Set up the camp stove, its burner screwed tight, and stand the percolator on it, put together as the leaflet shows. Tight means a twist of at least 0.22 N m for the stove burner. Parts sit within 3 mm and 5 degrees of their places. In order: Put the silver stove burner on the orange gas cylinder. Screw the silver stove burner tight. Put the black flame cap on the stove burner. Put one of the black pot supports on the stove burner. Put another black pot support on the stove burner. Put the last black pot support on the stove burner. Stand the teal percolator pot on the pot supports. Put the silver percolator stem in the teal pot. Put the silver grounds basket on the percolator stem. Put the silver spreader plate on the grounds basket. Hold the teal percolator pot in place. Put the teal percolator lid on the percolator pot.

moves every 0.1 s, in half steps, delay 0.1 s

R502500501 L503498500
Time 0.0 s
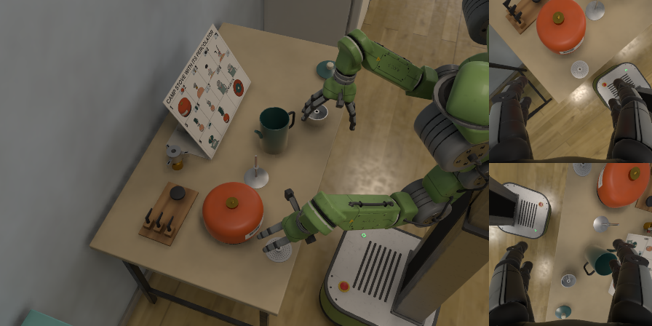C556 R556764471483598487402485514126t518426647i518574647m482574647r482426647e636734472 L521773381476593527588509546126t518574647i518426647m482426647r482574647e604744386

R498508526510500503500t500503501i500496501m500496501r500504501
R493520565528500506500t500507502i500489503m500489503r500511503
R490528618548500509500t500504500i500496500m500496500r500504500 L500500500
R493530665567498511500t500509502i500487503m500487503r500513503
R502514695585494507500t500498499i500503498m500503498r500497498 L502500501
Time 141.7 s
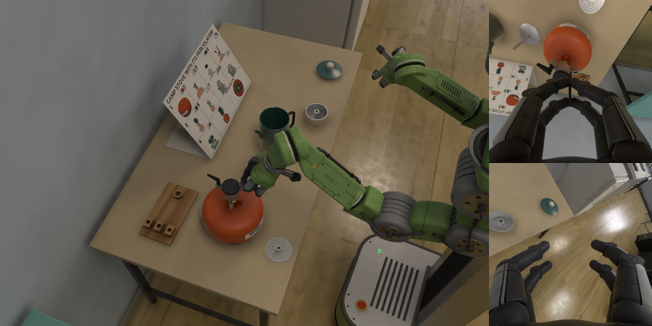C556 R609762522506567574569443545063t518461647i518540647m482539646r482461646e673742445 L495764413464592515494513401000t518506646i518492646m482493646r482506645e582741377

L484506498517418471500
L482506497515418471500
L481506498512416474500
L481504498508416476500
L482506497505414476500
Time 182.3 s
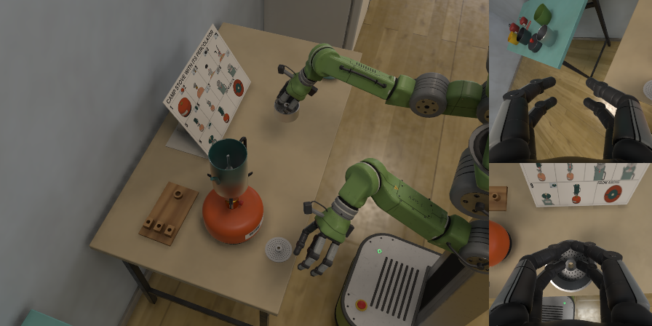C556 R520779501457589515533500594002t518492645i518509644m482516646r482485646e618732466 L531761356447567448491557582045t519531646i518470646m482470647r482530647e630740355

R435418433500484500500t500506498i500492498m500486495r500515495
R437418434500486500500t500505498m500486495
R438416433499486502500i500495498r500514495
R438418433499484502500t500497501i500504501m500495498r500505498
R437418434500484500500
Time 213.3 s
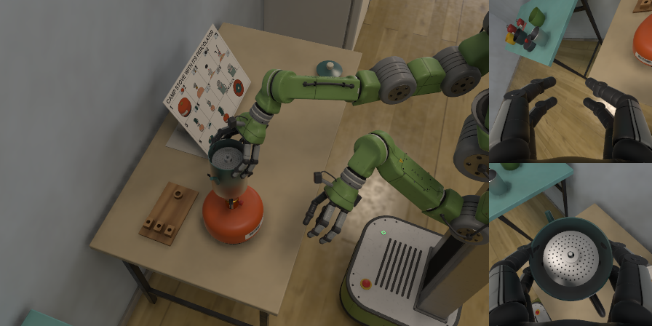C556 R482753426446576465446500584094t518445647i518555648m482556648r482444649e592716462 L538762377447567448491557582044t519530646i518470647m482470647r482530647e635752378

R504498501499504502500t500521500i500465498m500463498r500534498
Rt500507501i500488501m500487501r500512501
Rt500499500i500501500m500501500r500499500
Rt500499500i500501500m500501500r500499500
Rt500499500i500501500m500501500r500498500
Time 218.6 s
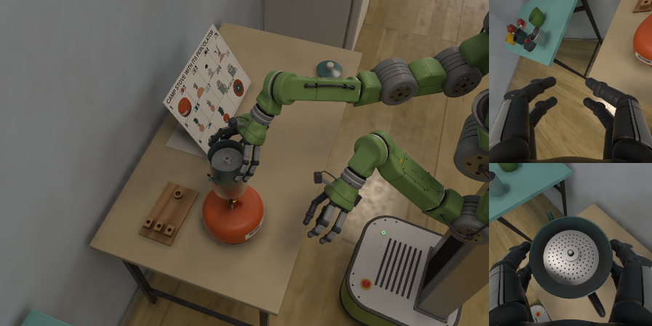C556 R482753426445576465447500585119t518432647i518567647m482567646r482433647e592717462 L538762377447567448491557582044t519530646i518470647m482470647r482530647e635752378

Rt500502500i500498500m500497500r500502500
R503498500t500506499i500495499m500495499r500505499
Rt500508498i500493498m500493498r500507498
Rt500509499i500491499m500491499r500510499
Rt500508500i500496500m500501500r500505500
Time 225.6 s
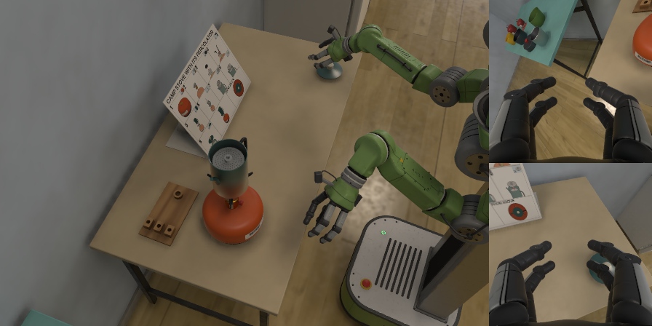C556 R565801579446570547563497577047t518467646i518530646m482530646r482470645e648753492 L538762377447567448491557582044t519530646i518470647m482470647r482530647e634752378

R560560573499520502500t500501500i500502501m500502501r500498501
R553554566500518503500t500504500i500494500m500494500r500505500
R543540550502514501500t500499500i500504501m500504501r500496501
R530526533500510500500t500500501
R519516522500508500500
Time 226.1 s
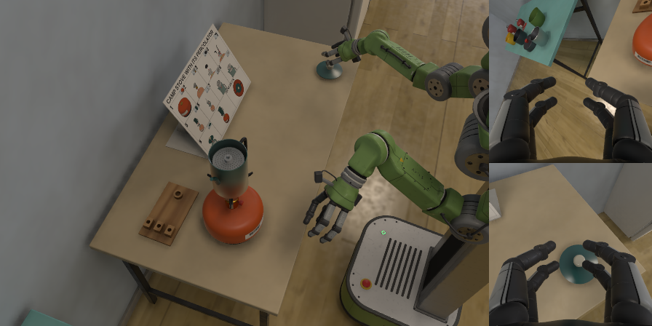C556 R579816597452569554574500567041t518470646i518527646m482528646r482472646e647755499 L538762377447567448491557582044t519530646i518470647m482470647r482530647e634752378

R514512515
R508506506
R504500501502502501500
hold
hold
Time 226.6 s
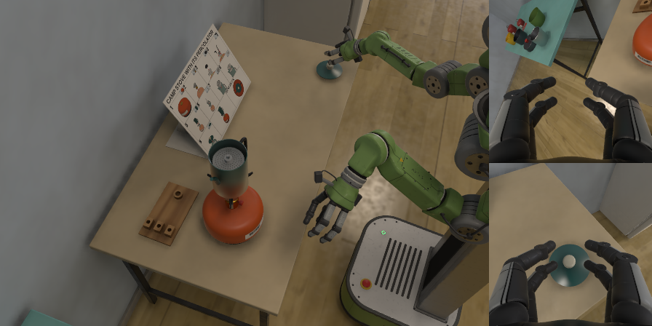C556 R581818600453569556577500564044t518470647i518530646m482530646r482470646e647755500 L538762377447567448491557582044t519530646i518470647m482470647r482530647e634752378

hold
hold
R498498499
R498498496
R500498497
hold
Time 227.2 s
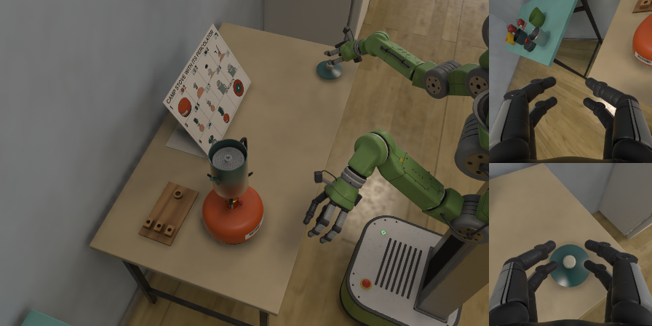C556 R581818599454569556577500564044t518470647i518530646m482530646r482470646e647755500 L538762377447567448491557582044t519530646i518470647m482470647r482530647e634752378

hold
hold
R496516499
R492534501498500499500m500499500
R492542504
R491538508t500501499m500500501
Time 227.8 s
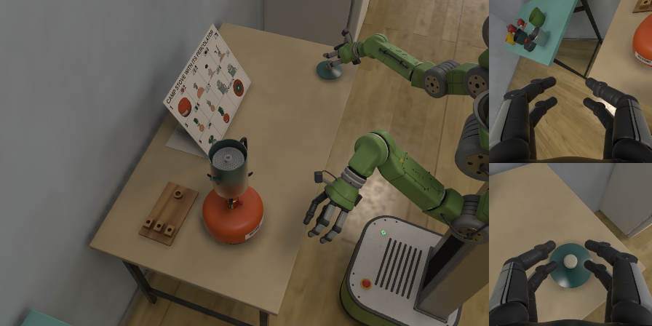C556 R579823600454569555577500564044t518470647i518530646m482530646r482470646e645755503 L538762377447567448491557582044t519530646i518470647m482470647r482530647e634752378

R491532508i500499500m500499500r500501500
R491526508t500503500i500498500m500498500r500502500
R496516505t500508501i500492501m500492500r500508501
Rt500511500i500489500m500488500r500511500
R502500497t500512500i500488500m500488500r500512500
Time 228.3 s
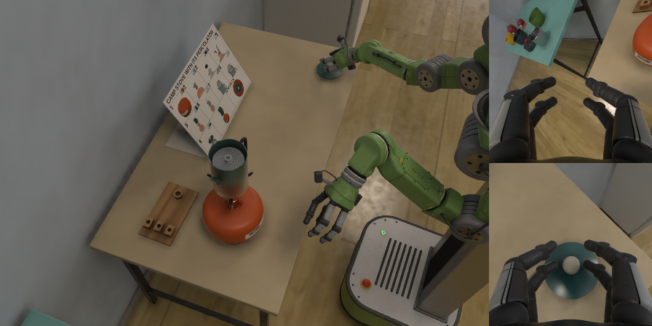C556 R577831602454570555577500564034t518476647i518526647m482525647r482474647e642755507 L538762377447567448491557582044t519530646i518470647m482470647r482530647e634752378

Rt500506500i500494500m500495500r500505500
Rt500504500i500495500m500501500r500499500
Rt500501499i500498499m500495498r500504498
Rt500505498i500493497m500489496r500510497
Rt500507497i500489496m500484495r500515496
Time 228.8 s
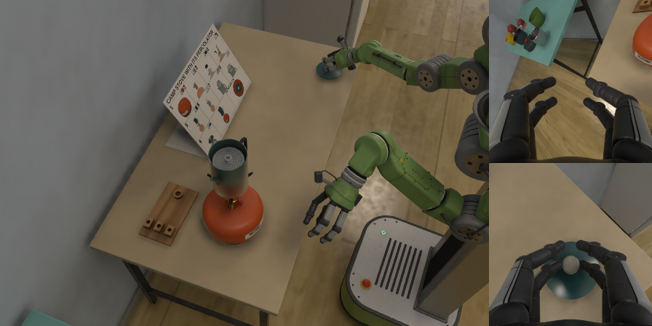C556 R577831602454570555577500564013t519486646i518515646m482520647r482480646e642755507 L538762377447567448491557582044t519530646i518470647m482470647r482530647e634752378

R501500498t500507497i500490496m500484495r500515495
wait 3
Ri500499500
hold
hold
R501478498
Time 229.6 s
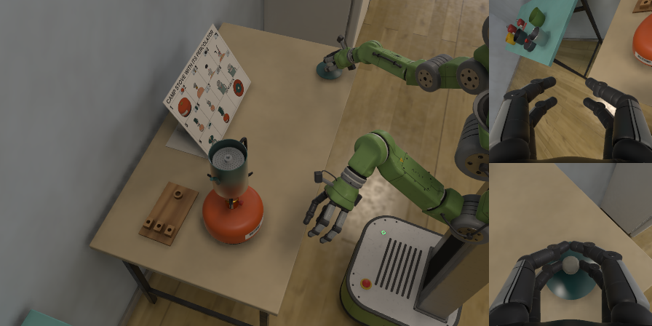C556 R577831602454570555577500564000t518492643i518507643m482519647r482481646e642755507 L538762377447567448491557582044t519530646i518470647m482470647r482530647e634752378

R498454493500498500500
R485438474502494501500
R472436444502488501500
R461434423500482500500
R452434411500478500500
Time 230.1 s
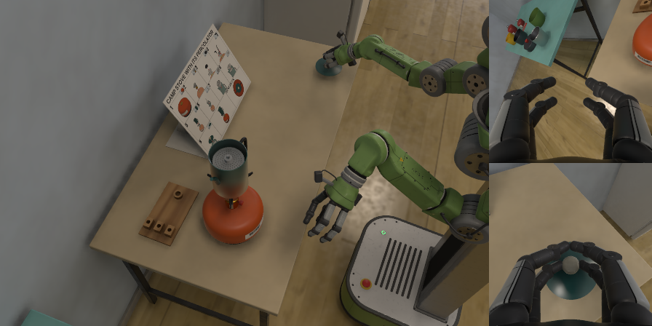C556 R573818594451569552573500569000t518492643i518507643m482519647r482481646e646755498 L538761377447567448491557582044t519530646i518470647m482470647r482530647e634752378

R447436407500478500500
R446436406499478502500
R447434407499476502500
R449434406499476502500
R449434406499476502500
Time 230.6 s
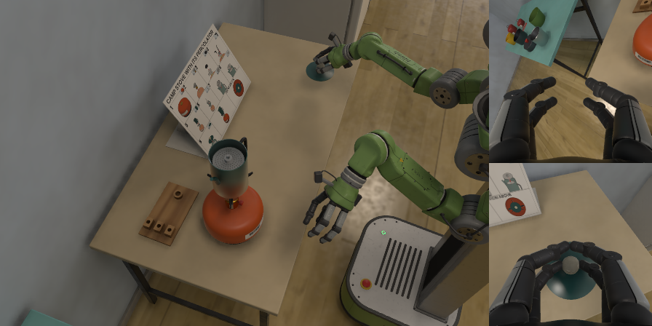C556 R559802569441569542558500582000t518492643i518506643m482519647r482481646e650753487 L538762377447567448491557582044t519530646i518470647m482470647r482530647e634752378

R450434404499476502500
R447434404500478500500
R447436404500478500500
R447436404499476502500
R449434406499476502500
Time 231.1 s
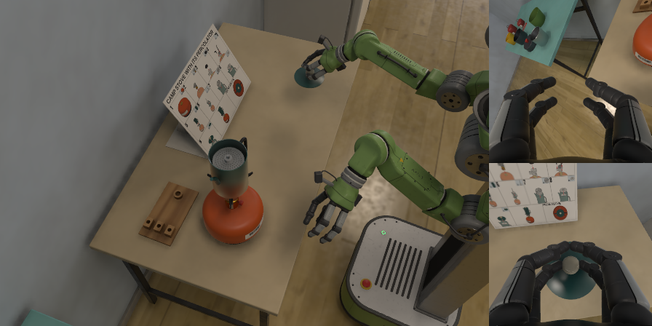C556 R545785544434569530540499591000t518492643i518506643m482519647r482481646e650749483 L538762377447567448491557582044t519530646i518470647m482470647r482530647e634752378

R449434406499476502500
R449432406499476502500
R449432406499476502500
R447434404498476499500
R447436404498476499500
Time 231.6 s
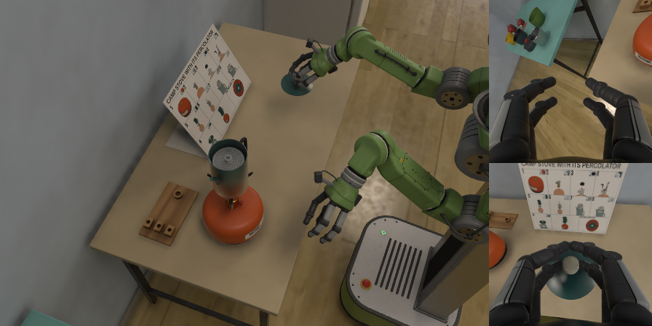C556 R531768519429569515521500598000t518492643i518506643m482519647r482481646e644743482 L538762377447567448491557582044t519530646i518470647m482470647r482530647e634752378

R449434406499478502500
R450434407499478502500
R451434405500476500500
R450434407500476500500
R450434407499478502500
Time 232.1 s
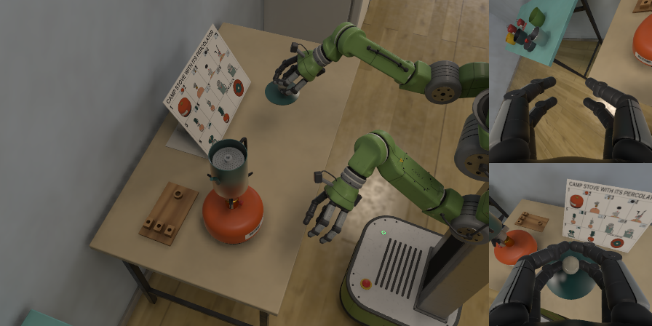C556 R517751493428569501500499600000t518492643i518506643m482519647r482481646e631736480 L538762377447567448491557582044t519530646i518470647m482470647r482530647e634752378

R450434407499478502500
R453436407500476500500
R451436405500476500500
R450438407499478502500
R450442404499478502500
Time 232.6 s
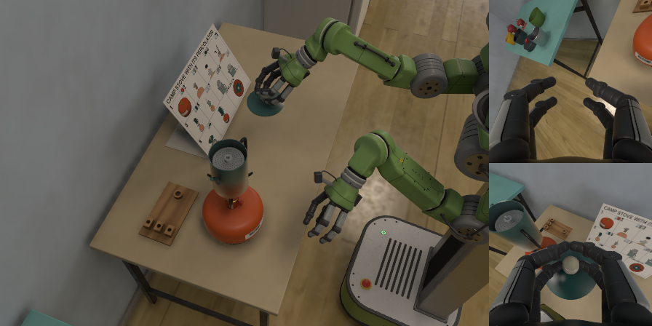C556 R503734468429569486479499598000t518492643i518506643m482519647r482481646e615723475 L538762377447567448491557582044t519530646i518470647m482470647r482530647e635752378

R448450403499478502500
R449464406499478502500
R454478412499480502500
R465488431499484502500
R476494452499490502500
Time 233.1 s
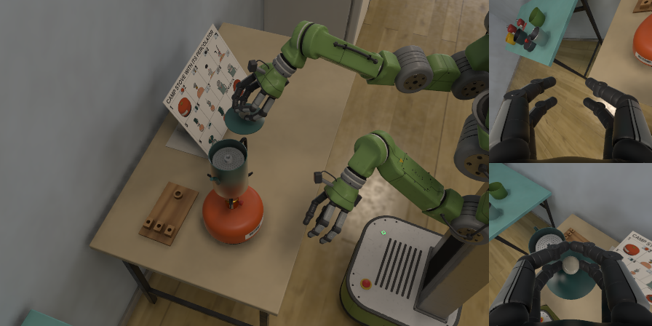C556 R489725443433569472461500592000t518492643i518506643m482519647r482481646e601711468 L538762377447567448491557582044t519530646i518470647m482470647r482530647e635752378

R490498477
R500500497499498502500
Re487526498
R503500502500500500500
hold
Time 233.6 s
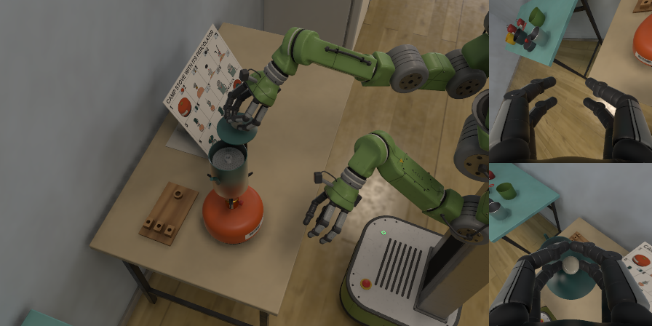C556 R487725438434569469458500591000t518492643i518506643m482519647r482481646e599711467 L538762377447567448491557582044t519530646i518470647m482470647r482530647e635752378

hold
hold
hold
R505496504
R506496505
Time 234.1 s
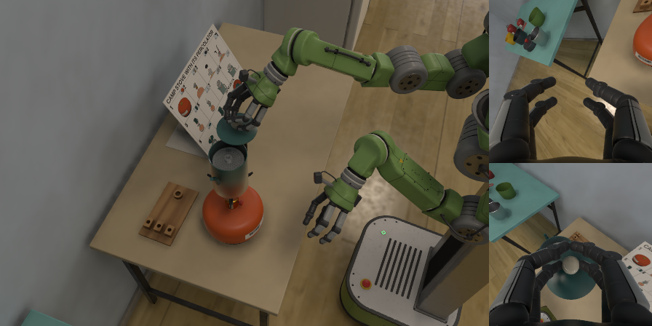C556 R486725438434569470458500591000t518492643i518506643m482519647r482481646e599711467 L538762377447567448491557582044t519530646i518470647m482470647r482530647e635752378

R506498505
hold
hold
hold
R491504478
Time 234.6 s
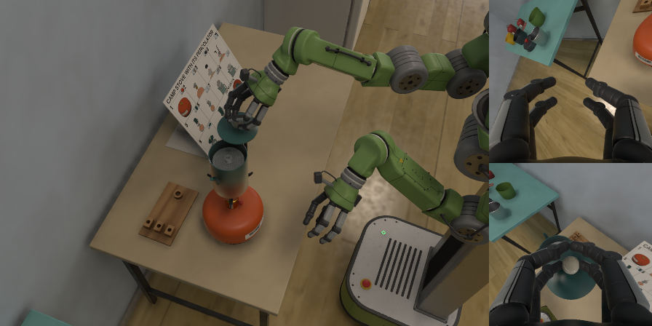C556 R487725438434569470458500591000t518492643i518506643m482519647r482481646e599711467 L538762377447567448491557582044t519530646i518470647m482470647r482530647e635752378

R479510454
R475514441
R475514443
R485516461
R495518481
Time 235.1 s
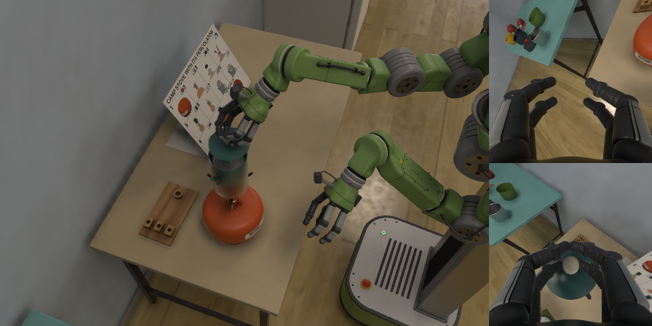C556 R480729426435569470458500591000t518492643i518506643m482519647r482481646e594708461 L538762377447567448491557582044t519530646i518470647m482470647r482530647e635752378

R500520493
R503520500
R504520501
R504520501m500485495
R503510500t500496501i500504501m500490496r500509497
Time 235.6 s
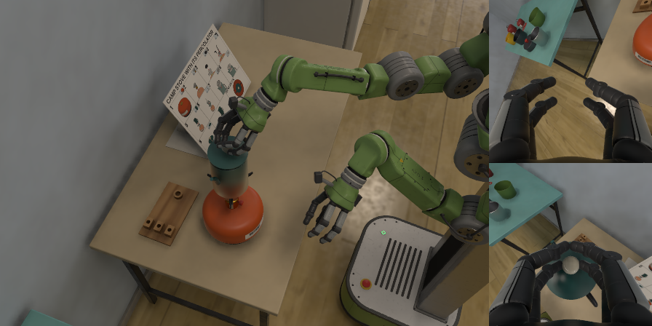C556 R480735425434569470458500591000t518492643i518506643m482519647r482481646e594711460 L538762377447567448491557582044t519530646i518470647m482470647r482530647e635752378

Rt500487503i500514503m500500499r500499499
Rt500482503i500520504m500507500r500493500
R503498502t500485502i500517503m500508500r500492500
Rm500508500
Rm500504500r500497500
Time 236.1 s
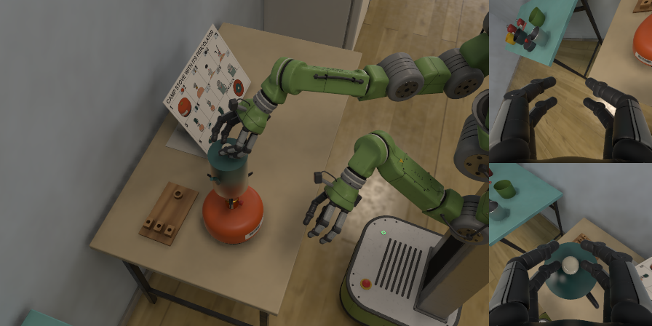C556 R480736425434569470458500591035t518474646i518525647m482526647r482474646e594711460 L538762377447567448491557582044t519530646i518470647m482470647r482530647e635752378

Rm500501500
hold
hold
R504498501
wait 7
R512474504
R523448510t500498500i500502500m500501500r500499500
R544440515
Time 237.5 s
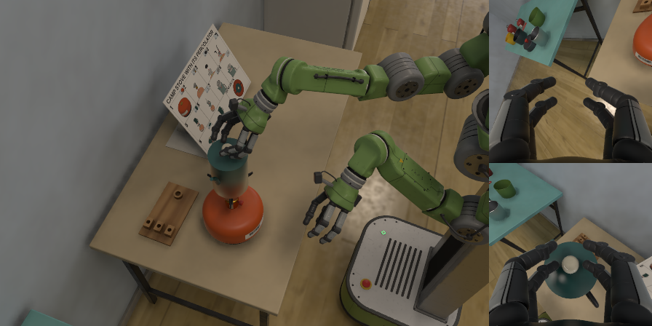C556 R481732425434569470458500591038t518473646i518527647m482528646r482472646e596710461 L538762377447567448491557582044t519530646i518470647m482470647r482530647e635752378

R565448520t500497500i500503500m500503500r500497500
R591456526t500497500i500503500m500504500r500496500
R608462529i500503500m500503500r500497500
R609468528t500496500i500504500m500504500r500496500
R599470525t500497500
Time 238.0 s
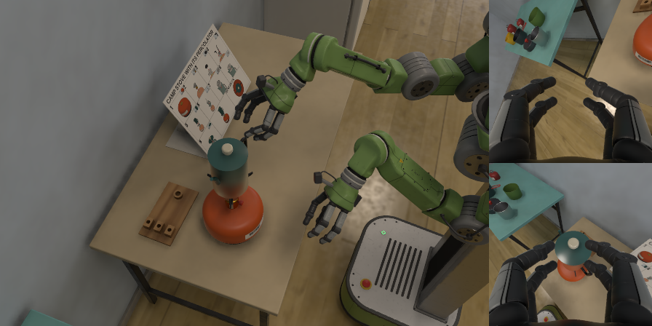C556 R499721431433568470458500591046t518469646i518531647m482531647r482469646e608714464 L538762377447567448491557582044t519530646i518470647m482470647r482530647e635752378

R575478520t500497500i500503500m500503500r500497500
R550486513
R524494508
Ri500501500
hold
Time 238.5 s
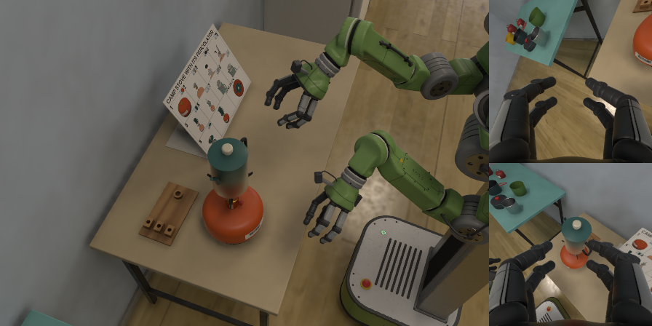C556 R516716435434569470458500591053t518465646i518534647m482534646r482466646e619717467 L538762377447567448491557582044t519530646i518470647m482470647r482530647e634752378

R503500500
hold
hold
hold
R504500498
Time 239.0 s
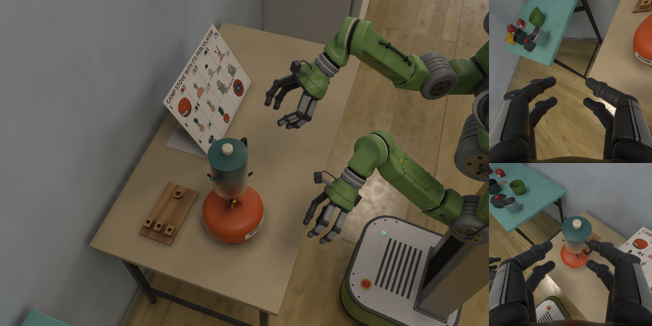C556 R516716435434569470458500591053t518465646i518535647m482534646r482466646e619717467 L538762377447567448491557582044t519530646i518470647m482470647r482530647e634752378

hold
hold
hold
hold
R503498502
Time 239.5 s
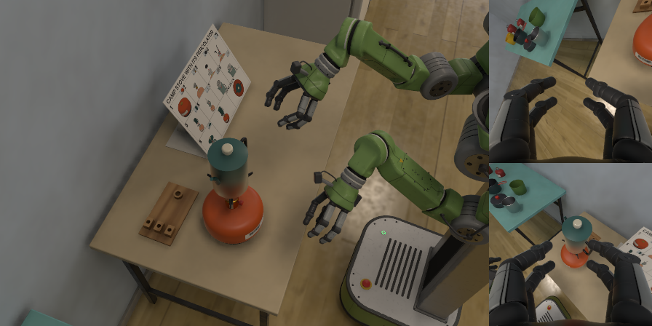C556 R516716435434569470458500591053t518465646i518535647m482534646r482466646e619717467 L538762377447567448491557582044t519530646i518470647m482470647r482530647e634752378

hold
hold
hold
hold
hold
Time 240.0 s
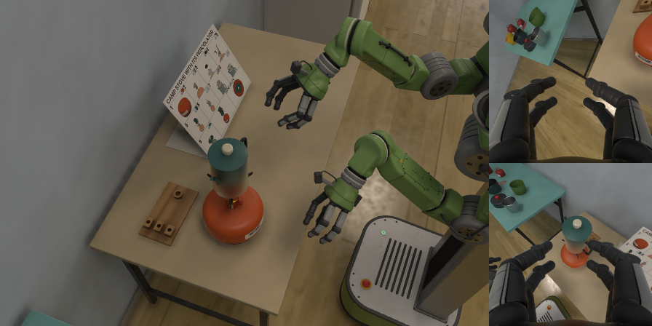C556 R516716435434569470458500591053t518465646i518535647m482534646r482466646e619717467 L538762377447567448491557582044t519530646i518470647m482470647r482530647e634752378

done
